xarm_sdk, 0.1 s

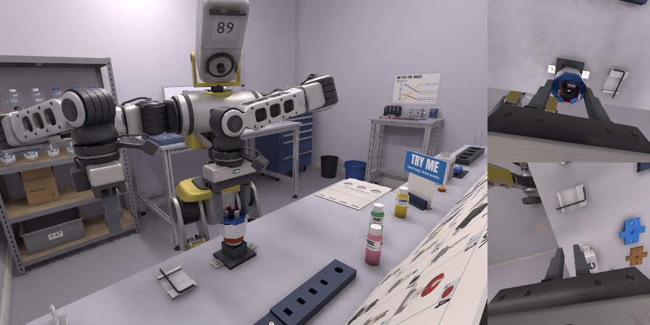R 366 -365 162, 0 0 -100, 99 13 0, 19. L 368 -124 116, 0 0 -100, 12 -99 0, 59. Base. Camera 860 -354 394, -84 45 -28, 48 87 -4
right.set_servo_cartesian([365.5, -364.9, 161.8, 179.7, -0.2, 97.2])
right.set_gripper_position(147)
left.set_servo_cartesian([368.3, -123.5, 115.5, -179.9, 0.1, 7.0])
left.set_gripper_position(454)
base.move(0.0, 0.0, 0.0)

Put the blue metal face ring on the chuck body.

right.set_servo_cartesian([365.5, -365.0, 161.8, 179.8, -0.1, 97.2])
left.set_servo_cartesian([368.3, -123.5, 112.5, -179.9, 0.0, 7.0])
left.set_gripper_position(377)
base.move(-0.2, 0.0, 0.0)
